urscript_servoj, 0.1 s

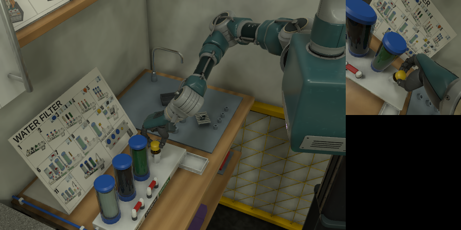R joints 61 55 -96 123 19 -76 96, 461 -155 112, 2 0 -100, 98 -22 2, 23, tips 15 27 124, 24 65 125, 6 65 125, -10 42 56, -22 42 51. Torso joints 853. Base. Camera 282 708 962, 10 -76 -64, -99 -12 -2
servoj([1.0708, 0.9572, -1.6842, 2.1461, 0.3370, -1.3232, 1.6825])
rq_move(193)
set_thumb([0.015, 0.027, 0.124])
set_index([0.024, 0.065, 0.125])
set_middle([0.006, 0.065, 0.125])
set_ring([-0.010, 0.042, 0.056])
set_little([-0.022, 0.042, 0.051])
set_torso([0.853])
set_base([0.000, 0.000, 0.0000])

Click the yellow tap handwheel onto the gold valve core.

servoj([1.0659, 0.9556, -1.6852, 2.1411, 0.3316, -1.3194, 1.6844])
rq_move(232)
set_thumb([0.019, 0.060, 0.110])
set_index([0.022, 0.047, 0.119])
set_middle([0.006, 0.048, 0.118])
set_ring([-0.011, 0.042, 0.057])
set_little([-0.021, 0.041, 0.052])
set_base([0.000, 0.000, -0.0002])
